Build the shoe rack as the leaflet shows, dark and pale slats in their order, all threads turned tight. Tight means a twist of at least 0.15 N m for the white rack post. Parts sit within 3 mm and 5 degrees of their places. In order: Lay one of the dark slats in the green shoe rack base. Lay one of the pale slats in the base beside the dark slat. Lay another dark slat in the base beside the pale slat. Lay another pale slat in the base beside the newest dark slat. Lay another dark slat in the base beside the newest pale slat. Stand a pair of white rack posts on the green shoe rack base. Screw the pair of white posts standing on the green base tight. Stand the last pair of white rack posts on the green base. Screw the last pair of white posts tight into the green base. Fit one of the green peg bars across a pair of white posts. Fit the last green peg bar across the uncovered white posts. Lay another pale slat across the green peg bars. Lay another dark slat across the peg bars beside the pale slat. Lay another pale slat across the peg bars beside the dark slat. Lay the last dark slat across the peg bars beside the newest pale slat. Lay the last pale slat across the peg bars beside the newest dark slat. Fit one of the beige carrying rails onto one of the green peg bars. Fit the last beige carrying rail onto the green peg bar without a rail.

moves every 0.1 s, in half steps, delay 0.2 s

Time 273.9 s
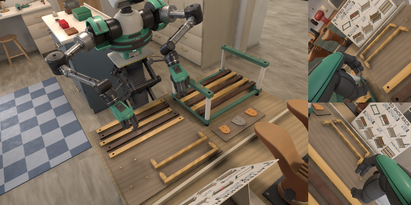C540 R451677414501600499574499433036t515521624i524573626m507572625r490540566l478539559e364621480 L511664451508600495463508593036t515479624i523428626m506428625r490460566l479462559e543604549

R449556461500524500500 L461590469502486508500e445556460
R456552468500522500500 L466586472502488508500e445554468
R466546475499518502500 L471578478501490506500e450558478
R480532484499510502500 L480554487e466550489
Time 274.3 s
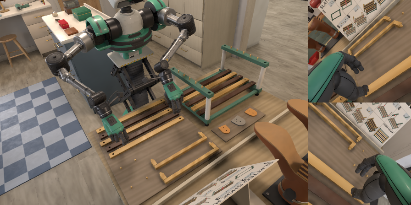C540 R439689406501600499560499420036t515521624i524573626m507572625r490540566l478539559e363623482 L501684445502600499453502588036t515479624i523428626m506428625r490460566l479462559e531615540

R491524496500504500500 L491534496499498502500e483534496
R496510499 L498514499e496516499
hold
hold
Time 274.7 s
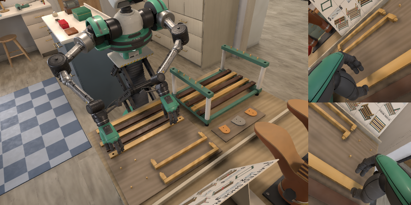C540 R434698402501600499553499415036t515521624i524573626m507572625r490540566l478539559e364625481 L497697441499600500449500586036t515479624i523428626m506428625r490460566l479462559e523625537

hold
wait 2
L502500501
L503502499
hold
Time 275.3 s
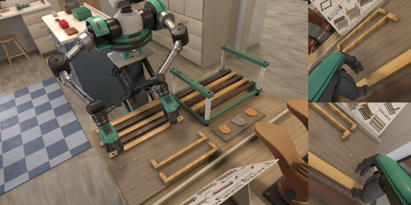C540 R434698402501600499553499415036t515521624i524573626m507572625r490540566l478539559e364626481 L497697441499600499449500586036t515479624i523428626m506428625r490460566l479462559e523626537

R500500500
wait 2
Le497488498
Le493470493
Le487458487
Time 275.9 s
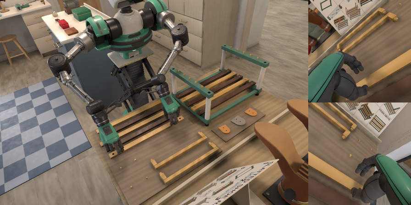C540 R434698402501600499553499415036t515521624i524573626m507572625r490540566l478539559e364626481 L497698441499600499449500586036t515479624i523428626m506428625r490460566l479462559e523626537

L502498501e486458488
Le483458489
Le478456490
Le473460489
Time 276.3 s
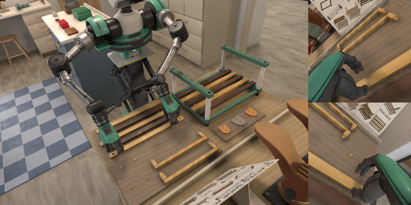C540 R434698402501600499553499415036t515521624i524573626m507572625r490540566l478539559e364626481 L497698441499600499449500586036t515479624i523428626m506428625r490460566l479462559e520619535

L500496500500498500500
L500498500
hold
hold
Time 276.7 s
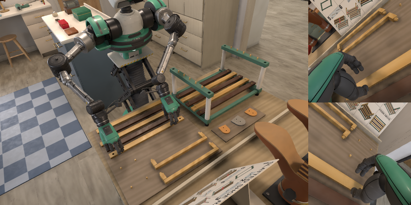C540 R434698402501600499553499415036t515521624i524573626m507572625r490540566l478539559e364626481 L497698441499600499449500586036t515479624i523428626m506428625r490460566l479462559e516611533

hold
R501512503498502499500 L499512504
R501524506 L500526507499500497500e503524499
R502528504 L501532506e503528502
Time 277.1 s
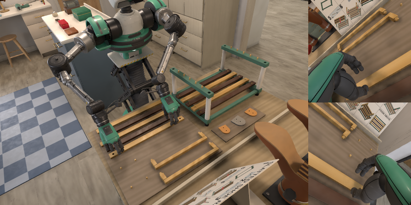C540 R434698402501600499553498415036t515521624i524573626m507572625r490540566l478539559e364626481 L497698441499600499449500586036t515479624i523428626m506428625r490460566l479462559e516611533

R500524500 L502528501e502528501
R500522500 L500522500e502524504
R500516500 L499514502e503520502
L500506500
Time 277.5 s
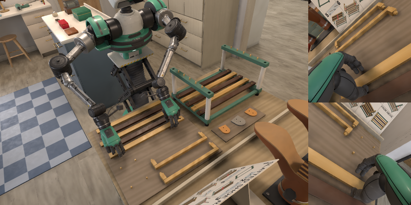C540 R434704403501600499552498415036t515521624i524573626m507572625r490540566l478539559e365627481 L497704442500600499448501586036t515479624i523428626m506428625r490460566l479462559e516617534

hold
hold
R500500500
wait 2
Rt500505500i500493499m500495500 Lt500495500i500505500m500504500
hold
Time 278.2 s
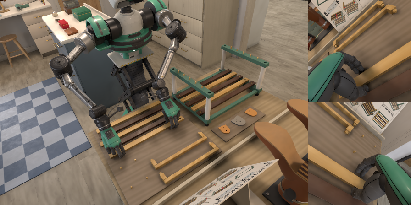C540 R434705403501600498552498415036t515521624i524573626m507572625r490540566l478539559e365628481 L497706442500600499448501586036t515479624i523428626m506428625r490460566l479462559e517619534

Rt500505500i499493500m500495500 Lt500495500i500505500m500504500
Rt500505500i499495500m500495500 Lt500495500i500506500m500504500
Rt501500500i499500500m500495500 Lt500495500i500505500m500504500
Rm500498500 Lt500499500i500501500m500504501
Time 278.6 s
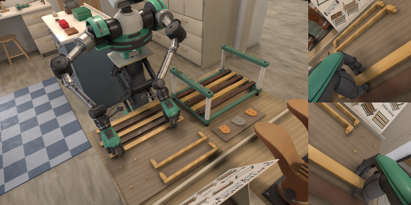C540 R434705403501600498552498415026t515525625i524566626m507567625r490540566l478539559e365628481 L497706442500600499448501586028t515476625i523433626m506432625r490460566l479462559e517619534

Rt501508498i500495499m500498499r500500499 Lm500504500
Rt501516496i500492498m499496498r500500497l501500497 Lt500494499i500504499m500501499
Rt501520494i499490497m499493497 Lt500486497i499508498m500503498r500500498l500499498
Rt501519495r500500497 Lt501480494i499510497m500506497r500500497l501500497
R500494500t501518495r500500497l501500498 L500496500t501480494i499510497m500507497r500500497l501499497
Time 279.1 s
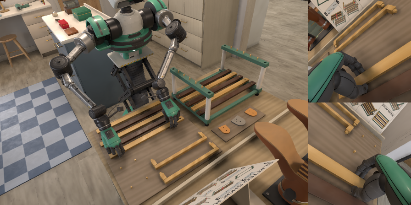C540 R434705403501600498552498415024t515526624i524564625m507565625r490540565l479539559e365628481 L497706442500600499448501586025t515476625i524435626m506435626r490460566l479462559e517619534

R500482500r500500497l501500498 L500484500i499511497r500500497l501499497
R501462503r500500497l500500498 L502462501m499508497r500500497e520488506
R501438506r500500497l500500498 L501438503r500500497l500500498e533486512
R503418507 L503418507r500500497l500500498e541484518
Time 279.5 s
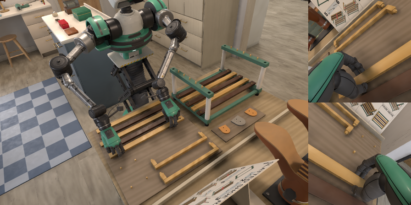C540 R434704403501600498552498415023t515527624i524564625m506565625r490540561l479539555e365628481 L497705442500600499448501586023t515473624i524436626m507435625r490460562l479460556e517618534

R506404509r500501497l500501498 L506404509e539474517
R509398511 L511398509t502482495r500499497l500499498
R511396512502500501500 L509396511
R511394509r499501499l500501499 L509394511
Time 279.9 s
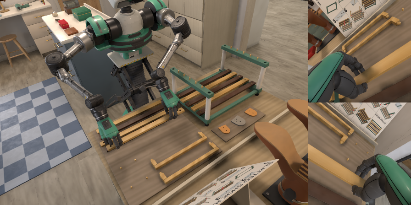C540 R435688404502600498552497415023t515527624i523564625m506565625r491540558l479540553e361622483 L498688443500600499448501586023t515473624i524436626m506435625r490460559l479460553e525614537

R511394509e498472499 L509394511502500501500r499499499l500499499e516446516
R511396512e502472497 L509396511e512446518
R513396513r500502499l500501499e505476496 L511396512e511448519
R520412523 L519410522r500498499
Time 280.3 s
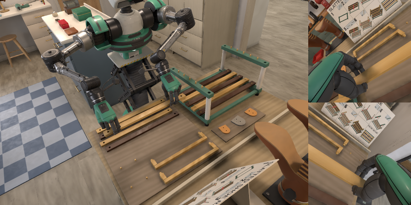C540 R437665406501600499552498415023t515527624i523564625m506565625r490542557l478541551e359617483 L500665445500600499448501586023t515473624i524436626m506435625r490459557l478459551e531603541

R533432537502498501500 L531432536
R549458552 L549460552
R565480565 L564482567
R572496575 L570496576e567490576
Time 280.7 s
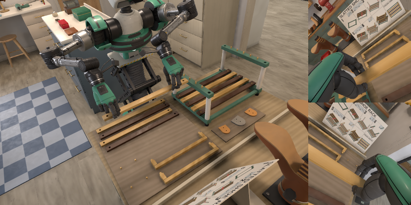C540 R442646411501600499552499415023t515527624i523564625m506565625r490543556l478542551e361613482 L505646450500600499448501586023t515473624i524436626m506435625r490457556l478458551e536594547

R575498579500498500500 L573500578502500501500
R572498580e536492483 L572502580
R573500578e541490482 L570500578
R573500578e547492481 L570500578
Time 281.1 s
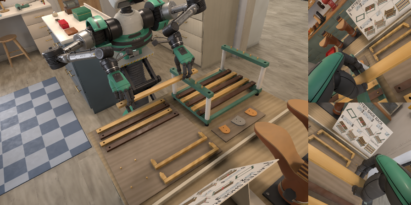C540 R457644426501600499553499415023t515527624i523564625m506565625r490543556l478542550e366613479 L520644465500600499448501586023t515473624i524436626m506435625r490457556l478458551e550592562

R572500580502498501500 L572502580502498501500
R573500578 L572504580
R573500578 L573502578
R573498578 L571500577
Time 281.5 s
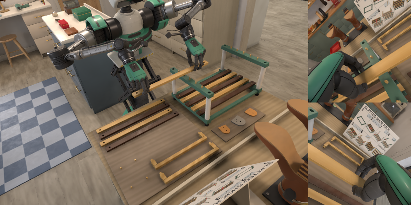C540 R473644443501600499553499415023t515527624i523564625m506565625r490543556l478542550e375611475 L536643482500600499448501585023t515473624i524436626m506435625r490457556l478458551e561594581

R572498580e575488488 L570500578e510520596
R572498580e580486491 L569502580e506522595
R573498578e586490498 L570502578e496528592
R573500578e587492503 L570502578e490530587
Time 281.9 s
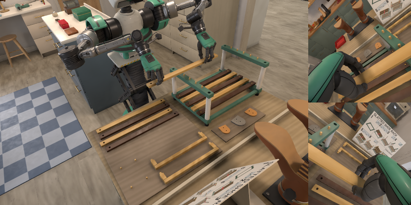C540 R489644459500600499553499415023t515527624i523564625m506565625r490543556l478542550e391610471 L552643498500600499447501585023t515473624i524436626m506435625r490457556l478458551e566598602

R573500578e590492510 L570500578
R573500578e591494515 L570500578500498500500
R573498578e591492522 L570500578
R567502572e581492526 L564504570
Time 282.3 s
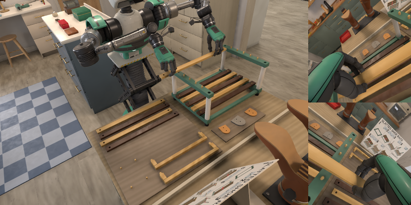C540 R505644476500600500553499415023t514527624i523564625m506565625r490543556l478542550e410608471 L568643515501600499447501585023t515473624i524436626m506435625r490457556l478458551e564605621

R558506561501498498500 L555508558
R540510541 L537512542
R522510522 L517512521
R510508507 L506510506t504481495
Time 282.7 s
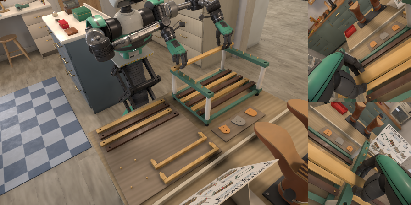C540 R520645491500600500554500416023t514527624i523564625m506565625r490543556l478542550e428606476 L583644530501600499446501584023t514473624i524436626m506435625r490457556l478458551e560611635

hold
hold
hold
R500506500 L500512500
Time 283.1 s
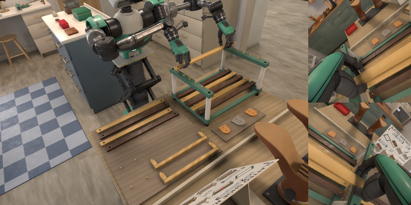C540 R523646494501600500554500416023t514527624i523564625m506565625r490543556l478542550e432607478 L586646533501600499446501584023t515473624i524436626m506435625r490457556l478458551e559612637

R501512498 L500520500
R501514496 L500520500
R499512497 L498514499
R499510497t503517496i499489497 L498512499
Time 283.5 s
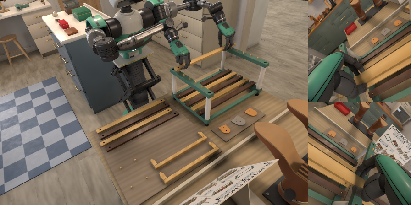C540 R523648494501600500554499416023t514527624i523564625m506565625r490543556l478542550e432608478 L586648533501600499447501584023t515473625i524436626m506435625r490457556l478458551e559613638

R499510497 L498512499
R499510497 L498514499i498512496
R498510499 L498512499
R498506499 L498508499
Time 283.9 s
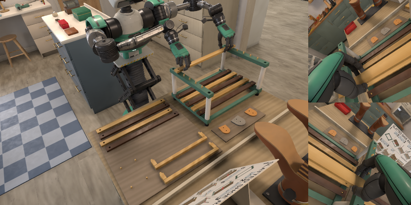C540 R523651494501600500554499416023t515526624i524564625m506565625r490543556l478542550e432609478 L586651533501600499447501584023t515473625i524436626m506435625r490457556l478458551e558613638

hold
R499500497
hold
Rt501513497i499492498m500495498 Lt503486497i498508498m500505498
R500500500t500505499i500497499m500498499 L500502500t501495499i499503499m500502499
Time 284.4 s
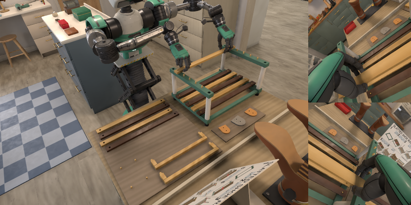C540 R523652493501600500554499416023t515526624i524564625m506565625r490543556l478542550e431610477 L586652533501600499447501584023t515474625i524436626m506436625r490457556l478458551e558613638

R500502500t500499500i500501500m500501500 Lt500501500i500499500m500499500
Rt500499500i500501500 Lt500501500i501499500
Rt500499500i500502500m500502500 L500502500t500501500i500498500m500498500
R501498498t500498500i500502500m500503500 L501500498t500502500i500498500m500497500
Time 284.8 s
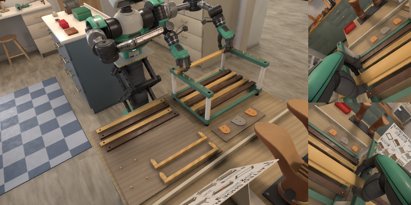C540 R523652493501600500554499416026t515525625i524565626m506566625r490543556l478542550e431610477 L586652533501600499447501585026t515476625i524435626m506435625r490457556l478458551e558613638

R502496497t500495500i500506500m500506500r500499501l500499501 L501496498t500505500i500493500m500494500r500501501l500501501
R500486500t500496500r500499502l501497503 L500486500t500504500r500501502
R497476501t500499500r500498506l500499504 L497474501t500501500r500502506l501502505
R490466493r500499504l500499503 L487464491r500501504l501501504
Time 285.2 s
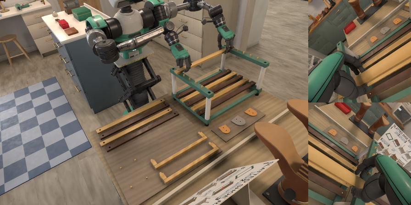C540 R523652493501600500554500416034t514521625i524570626m506570625r490543556l478541551e431610477 L586652533501600499447501585034t515479625i524430626m506430625r490458556l478459551e559613638

R477462480r500497504l501499505 L472460477r500501507l501502504
R458470462r500499505l501499504e455484482 L451470455l500500504
R441484448l501500504 L433484438r500501503
R430494439r500501503l500500502 L423494429r500500502l500500502
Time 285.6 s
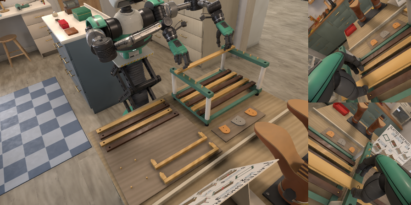C540 R520644491501600500554499416036t515521625i524572626m506572625r490540562l479539557e429608476 L582644530501600499446501584036t515479625i524427626m506428625r490459563l479461556e560611636

R426496434 L418498425r500500501e520466431
R425498433 L416500427500502500500e518464423
R424500434 L416498427e514466418
R424500434499502502500 L418500425e508466409
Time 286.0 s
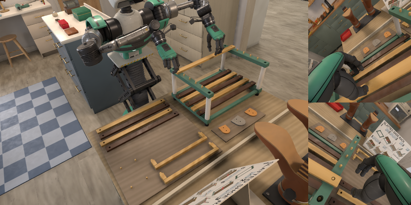C540 R505643477501600500554499416036t515521625i524572626m506572625r490540566l479539559e412608472 L565644515501600500447501585036t515479625i524427626m506428625r490460566l478461559e564606623

R425498433 L418500425499500502500e502468407
R425500433 L418500425e494468405
R425504433 L418500425
R429514438 L418498425
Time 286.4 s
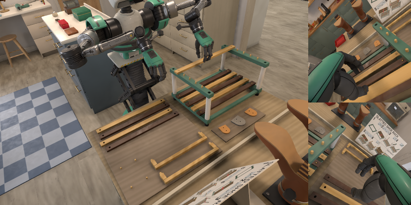C540 R488643463501600499553499415036t515521625i524572626m506572625r490540566l479539559e392610471 L546644499500600500447500585036t515479625i524427626m506428625r490460566l478461559e566598603

R434528441 L418498425498502499500
R437544443 L418500425e464482403
R439556447 L416500427e455484405
R441562448500502500500e447512525 L420504429e451488412
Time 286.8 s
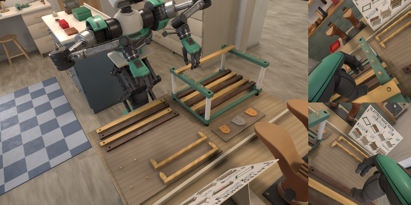C540 R472648450501600499553499415036t515521625i524572626m506572625r490540566l479539559e375613475 L527644483500600500448500585036t515479625i524427626m506428625r490460566l478461559e561593581

R442564449e452508525 L425514433e449498418
R442562449 L435536442e455510431
R442564449 L447562453
R442564449 L456582461
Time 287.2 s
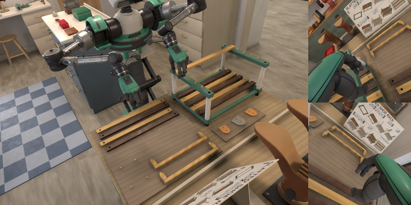C540 R459661439501600500553499415036t515521625i524572626m506572625r490540566l479539559e364615481 L509646468500600500448500586036t515479625i524427626m506428625r490460566l478461559e550591561

R444562448 L463594465
R442564449498502499500 L463600468498502499500e464548454
R441564448 L463600468e462546460
R441562448 L463600468e456552458
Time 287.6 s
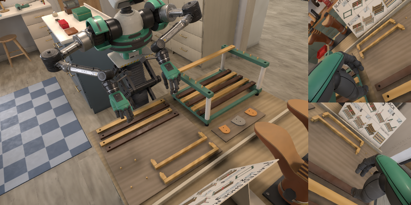C540 R446675427501600500553499415036t515521625i524572626m506572625r490540566l479539559e357619485 L500665460500600500448500585036t515479625i524427626m506428625r490460566l478461559e541599549

R441564451 L465602469e455558463
R450560457 L470594473e457554471
R460554463 L477582477
R474540478 L483560486e473550487
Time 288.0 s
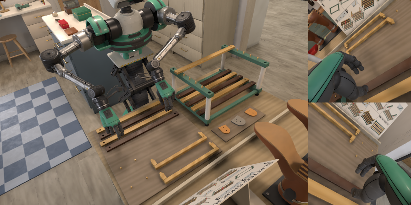C540 R433689417501600499552499415036t515521625i524572626m506572625r490540566l479539559e354620488 L491686453500600500449500586036t515479625i524427626m506428625r490460566l478461559e531610540

R488526489 L492538494e489544498
R497512498 L498518499e499526502
hold
hold
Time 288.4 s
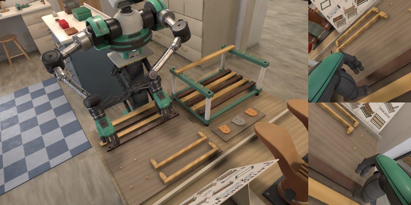C540 R428697412501600499552499415036t515521625i524572626m506572625r490540566l479539559e355622487 L488698450500600499449500586036t515479625i524427626m506428625r490460566l478461559e525620537

hold
R501512503498500499500 L503510499
R501524506 L504520501e499522504
R499530504 L503526502e499530504
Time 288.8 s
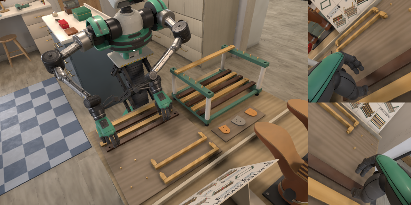C540 R428698412501600499552498415036t515521625i524572626m506572625r490540566l479539559e355622487 L488698450500600499449501586036t515479625i524427626m506428625r490460566l478461559e525622537

R499528502 L502526501e498528503
R502522501 L499522502e498526503
R501512498 L500514500e498520503
R500506500 L502508501
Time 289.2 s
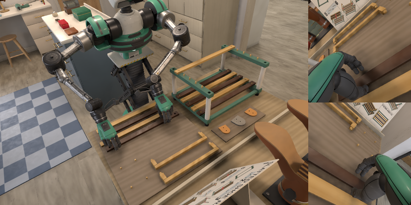C540 R428704413501600498552498415036t515521625i524572626m506572625r490540566l479539559e356624487 L489704451500600499449501586036t515479625i524427626m506428625r490460566l478461559e525627538

hold
hold
hold
Rt501504500i500496500m500498500 Lt500496500i500504500m501502501
Rt501506500i500494500m500496500 Lt500493500i500506500m501504501
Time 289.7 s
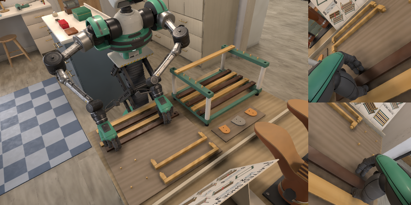C540 R428705413501600498552498415036t514521625i524572626m506572625r490540566l479539559e356624486 L489705451500600499449501586036t515479625i524427626m506428625r490460566l478461559e524629539

Rt500506500i500494500m500496500 Li500506500m500505500
Rt500506500i500494500m500496501 Lt500493500i500507500m500506500
Rt500501500i500499500m500496501 Lt500499500i500502500m500506500
Rm500495500 Lt500497499i500503499m500501499
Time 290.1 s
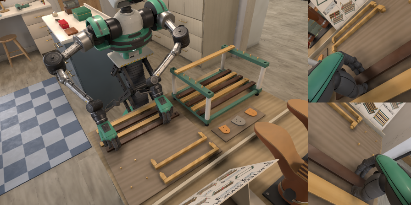C540 R428705413501600498552498415027t515526625i524567626m506568625r490540566l479539559e356624486 L489705451500600499449501586026t515474625i524433626m506432626r490460566l478461559e524629539

Rt500503499i499497499m500499499 Lt501490497i499505498m500503498r500500499
Rt501511497i499493498m500497498r500500499l500500499 Lt502482495i499507498m499505497r500500497l501500497
Rt501517496i499491498m500494498r500500497l501500497 Lt502480494i498509497m499508497
Rt501520494i499489497m500492497 Lr500500497
R500498500m500492497r500500497l501501497 L500496500i499510497r500500497l501499497
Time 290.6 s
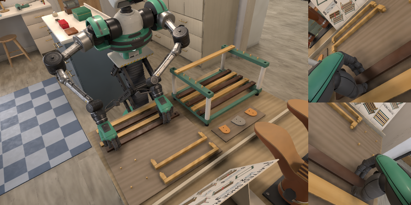C540 R428705413501600498552498415024t515526625i524566626m506566625r490540566l479539559e356624486 L489705451500600499449501586024t515473625i524434626m506434625r490460565l479461558e524629539

R499488502r500500497l501501497 L500486500t502482495
R499472502 L499472502r500500497l500499498
R499448504r500500497l500500498 L499448504r500500497l500500498
R503426507 L501426506
